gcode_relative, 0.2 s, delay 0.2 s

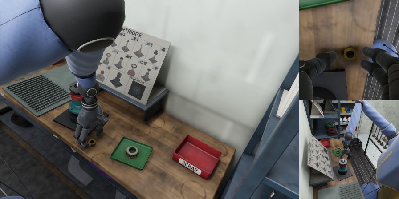R 577 -47 40, 0 0 -100, -80 -60 0, 49, tips 0 -37 177, 15 35 178, -15 35 178. Base. Camera 528 -716 744, 33 74 -59, 94 -33 11

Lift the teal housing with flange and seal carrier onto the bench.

G91 G1 X-0.2 Y0.7 Z51.4 A-0.4 B0.5 C-11.1 S100.1
M100 (thumb) 0.0 -1.9 0.3
M100 (index) 0.0 2.0 0.3
M100 (middle) 0.0 2.0 0.1
